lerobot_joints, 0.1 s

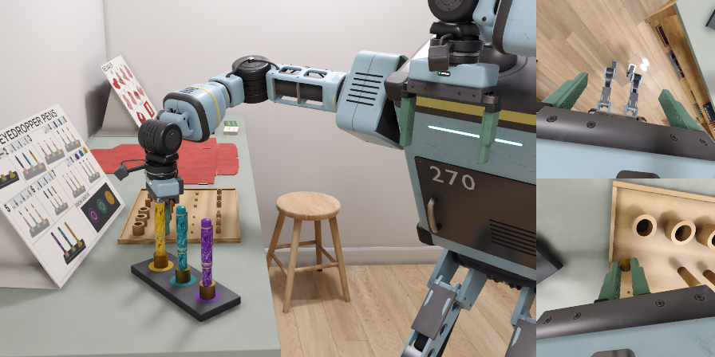R joints -37 102 48 91 95 -72 31, 455 -547 30, 1 0 -100, -34 -94 0, 16. L joints 149 21 -82 108 -57 98 -89, 363 41 326, 0 0 -100, 0 -100 0, 110. Torso joints 381. Base. Camera 1083 393 526, -68 -66 -32, -71 71 2
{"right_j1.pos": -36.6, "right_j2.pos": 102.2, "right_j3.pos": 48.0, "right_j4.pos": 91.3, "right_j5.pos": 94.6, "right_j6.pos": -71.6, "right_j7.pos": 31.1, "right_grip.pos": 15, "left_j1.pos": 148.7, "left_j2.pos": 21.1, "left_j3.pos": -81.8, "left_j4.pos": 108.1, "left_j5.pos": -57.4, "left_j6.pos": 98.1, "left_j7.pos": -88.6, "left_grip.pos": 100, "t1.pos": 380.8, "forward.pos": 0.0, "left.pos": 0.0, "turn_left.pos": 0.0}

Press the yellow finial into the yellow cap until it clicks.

{"right_j1.pos": -33.7, "right_j2.pos": 101.6, "right_j3.pos": 48.7, "right_j4.pos": 92.0, "right_j5.pos": 94.7, "right_j6.pos": -75.2, "right_j7.pos": 31.2, "right_grip.pos": 0, "left_j1.pos": 148.7, "left_j2.pos": 21.1, "left_j3.pos": -81.8, "left_j4.pos": 108.1, "left_j5.pos": -57.4, "left_j6.pos": 98.1, "left_j7.pos": -88.6, "left_grip.pos": 100, "t1.pos": 380.8, "forward.pos": 0.0, "left.pos": 0.0, "turn_left.pos": 0.0}
